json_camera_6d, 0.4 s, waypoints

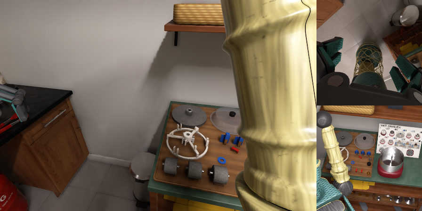R -370 40 347, 0 83 55, 88 -26 40, 112. Base. Head -28 34. Camera 566, 0 -83 -55
{"arm": {"position": [-0.370, 0.040, 0.347], "rotation": [-0.475, -0.486, 0.733, 0.880, -0.263, 0.396], "gripper": 0.112}, "base": [0.000, 0.000, 0.000], "head": [-0.496, 0.586]}

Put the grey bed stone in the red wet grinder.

{"arm": {"position": [-0.369, 0.039, 0.346], "rotation": [-0.476, -0.487, 0.733, 0.880, -0.263, 0.396], "gripper": 0.112}, "base": [-0.001, 0.000, -0.238], "head": [-0.496, 0.586]}
